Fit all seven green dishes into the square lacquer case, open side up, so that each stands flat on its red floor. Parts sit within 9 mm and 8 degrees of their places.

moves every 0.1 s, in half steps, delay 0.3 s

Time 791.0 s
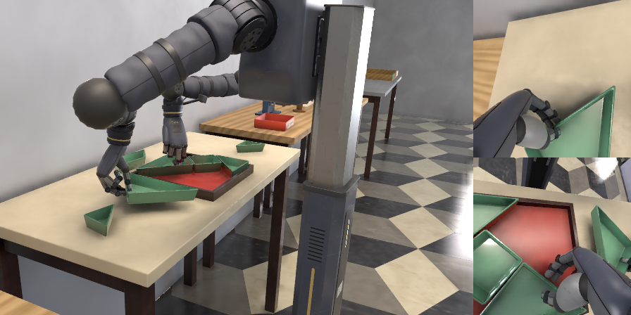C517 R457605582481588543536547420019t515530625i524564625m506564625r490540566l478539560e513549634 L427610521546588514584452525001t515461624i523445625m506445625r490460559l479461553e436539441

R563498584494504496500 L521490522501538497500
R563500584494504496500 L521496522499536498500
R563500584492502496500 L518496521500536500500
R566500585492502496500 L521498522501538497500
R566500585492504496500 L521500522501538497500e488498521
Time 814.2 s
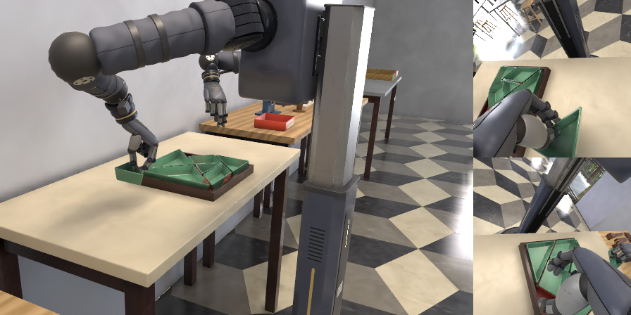C517 R487585627501600506524505403046t515516625i524577625m507578626r490540566l479539560e554530658 L438599528479597491411477461000t515460624i524447626m505447626r490458556l478458551e423523454

R488486587488536502500 L533500605502478499500
R487488585488534502500 L533498605503478501500e497516594
R488490581490532501500 L532498603501478502500e501512595
R489490572490530501500 L532498603500478500500e508512597
R491492558492524503500 L533498605502478499500e516512594
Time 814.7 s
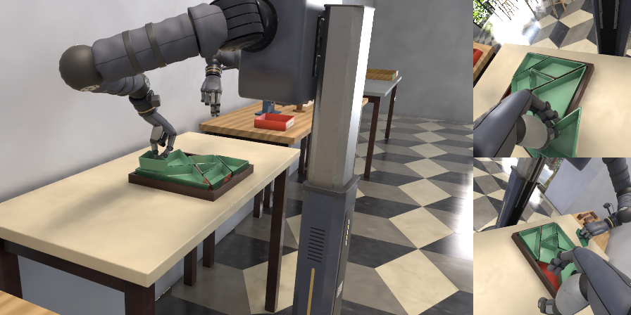C517 R483581653501600492487492401046t515516625i524577625m507578626r490540566l479539560e555528658 L448599560482597486423478441000t515460624i524447626m505447626r490458556l478458551e419529480

R494492544494518502500 L533498605503478501500
R498496524498510501500 L534500603501478502500
L534500603501476502500
L532500603503476501500
L531502601503478501500e546502590
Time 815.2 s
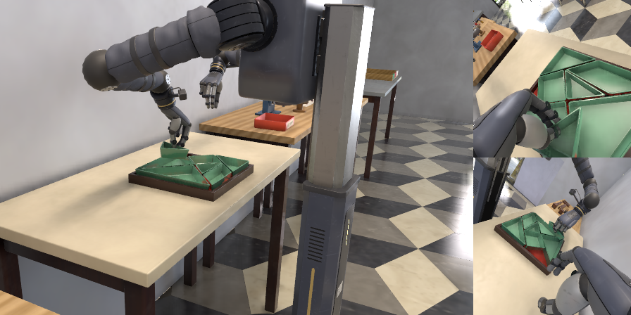C517 R481579667497599485468484407046t515516625i524577625m507578626r490540566l479539560e552527658 L457599590486597482437477426000t515460624i524447626m505447626r490458556l478458551e425533507

L529504596500480500500e551498584
L526508586500482500500e554500576
L519516567503486501500
L514520546503490501500
L505514521
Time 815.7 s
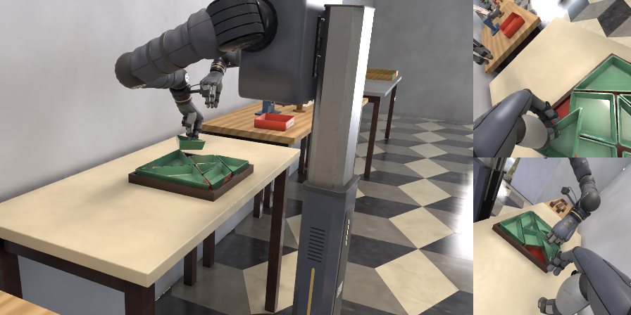C517 R481579667497599485468485407046t515516625i524577625m507578626r490540566l479539560e552528658 L465600614490597480452477415000t515460624i524447626m505447626r490458556l478458551e439534531

hold
hold
hold
L503510497504502499500
L505522496507502495500t501483494i498509496m500508496r500499499
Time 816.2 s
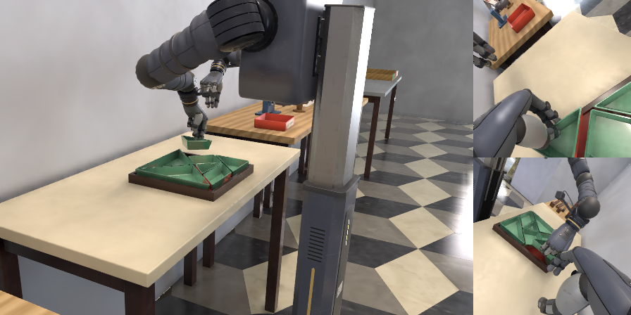C517 R481579667497599485468485407046t515516625i524577625m507578626r490540566l479539560e552528658 L468603623491597480458478412000t515460624i524447626m505447626r490458556l478458551e444535536

L502528495
L499526498502500499500
L500526500
L500526500
L500524500
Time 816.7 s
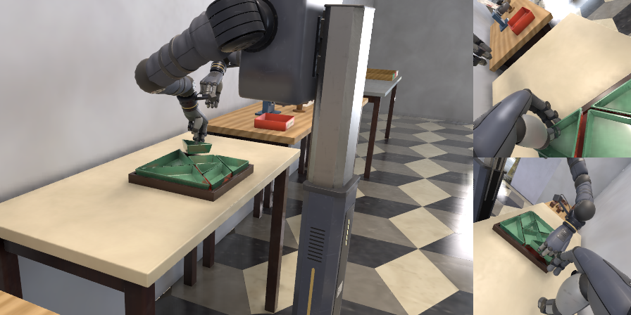C517 R481579667497599485468485407046t515516625i524577625m507578626r490540566l479539560e552528658 L469608623492598483457481412000t514461624i524447625m506447626r490457556l478458551e445539535

L499522498
L499516498
L500510500
hold
L502504499
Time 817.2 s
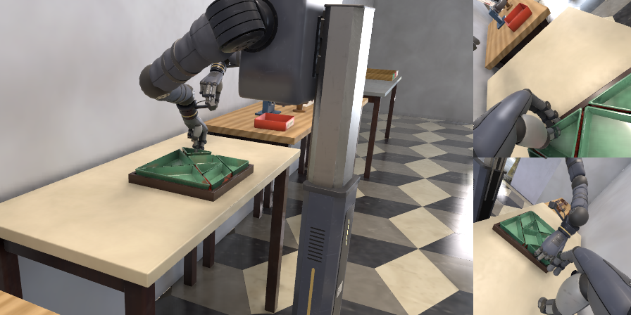C517 R481579667497599485468485407046t515516625i524577625m507578626r490540566l479539560e552528658 L468615623492598483457482412000t514461625i524447625m506447626r490457556l478458551e447542535

hold
hold
Lt501491497i499503499m500504498
L499502498t500499500i500499500m500500501
L499500498t500501500i500498500m500498500
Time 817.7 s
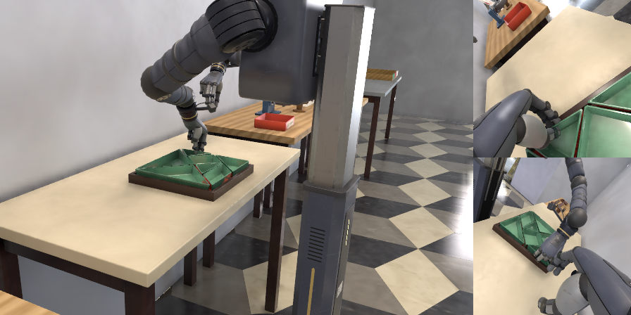C517 R481579667497599485468485407046t515516625i524577625m507578626r490540566l479539560e552528658 L468615623492598484457482412000t514461625i524448625m506447625r490457556l478458551e448542535

L500498500t500502500i500497500m500497500
L500486500t500503500i500496500m500495500
L499468498t500507499i501491500m500491500r500501502l500501501
L497448492500498500500t501514500i500484501m500484500r500503503l501503503e471472489
L494432483504496499500t501518500i500481501m500481500r500501505l500501504e457466479
L487428456508488497500i500486501r500501504l500501503
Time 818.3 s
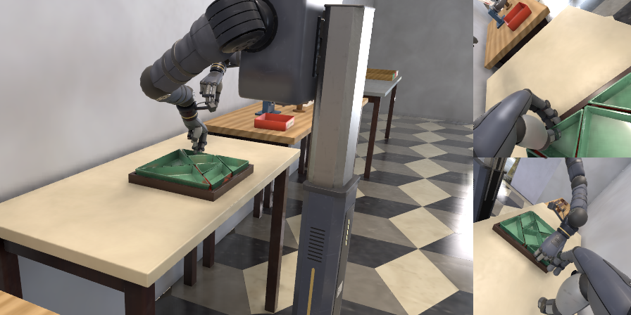C517 R481579667497599485468485407046t515516625i524577625m507578626r490540566l479539560e552528658 L468612623492598483457482412009t514466625i524443625m506441625r490457556l478458551e446541534

L477432430511478494500
L470446409514474493500i500497500r500500502l500500503
L467462399517470494500r500500502
L469476392517468494500r500500502l501499503
L469482392518468496500r500500502l501500502
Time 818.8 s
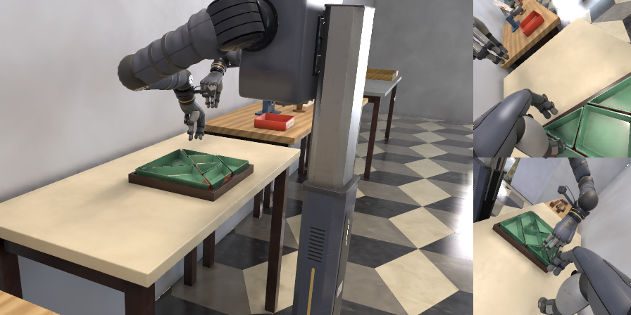C517 R481579668497599485468485407046t515516625i524577625m507578626r490540566l479539560e552527658 L465595611496599490467489406046t515484625i524423626m506423626r490459561l478461555e429535516

L469486392518470498500r500500502
L469488392520470497500r500500502
L470488392519468500500
L471488394518468502500e529500360
L471488400518470502500
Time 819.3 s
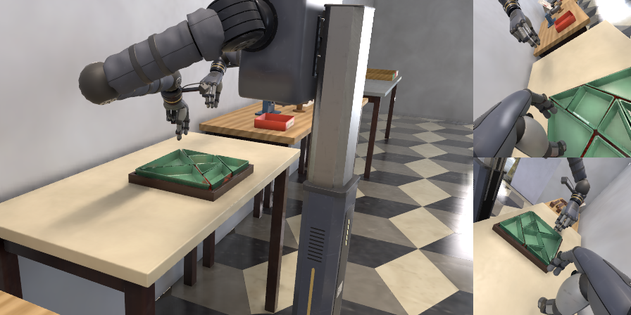C517 R481579667497599485468485407046t515516625i524577625m507578626r490540566l479539560e552527658 L455588580500599510500510401047t515484625i524422626m506422626r490459565l478460559e424539476

L475488409516474503500
L480492426512478504500
L485494446510484503500
L492498471504492501500
hold
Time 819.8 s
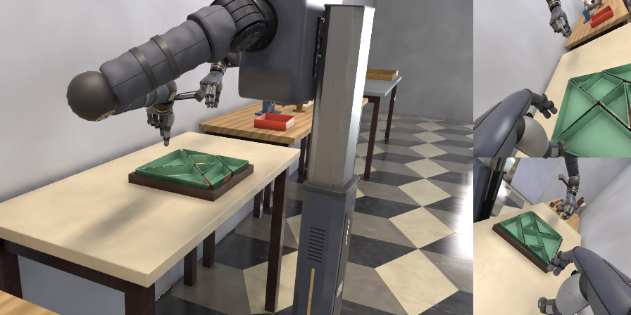C517 R481579667497599485468485407046t515516625i524577625m507578626r490540566l479539560e552527658 L447585554493596525525526407047t515484625i524422626m506422626r490459566l478460559e435537442

hold
hold
hold
hold
hold
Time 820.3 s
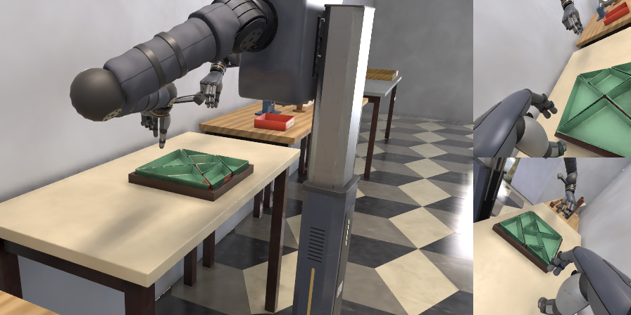C517 R480579667497599485468485407046t515516625i524577625m507578626r490540566l479539560e552527658 L446584551492596527529528408047t515484625i524422626m506422626r490459566l478460559e437536437

hold
hold
hold
hold
hold
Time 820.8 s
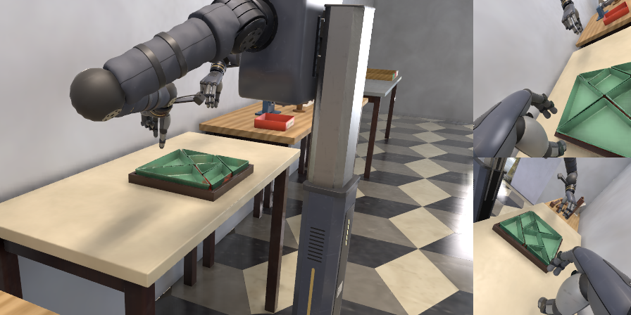C517 R481579667497599485468485407046t515516625i524577625m507578626r490540566l479539560e552527658 L446584551492596527528528408047t515484625i524422626m506422626r490459566l478460559e437536437

hold
hold
hold
hold
hold
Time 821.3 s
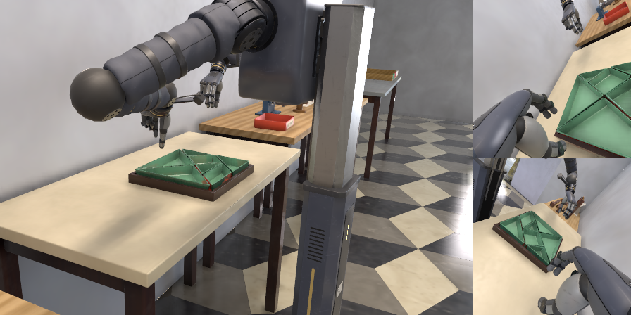C517 R481579667497599485468485407046t515516625i524577625m507578626r490540566l479539560e552527658 L446584551492596527528528408047t515484625i524422626m506422626r490459566l478460559e437536437

done
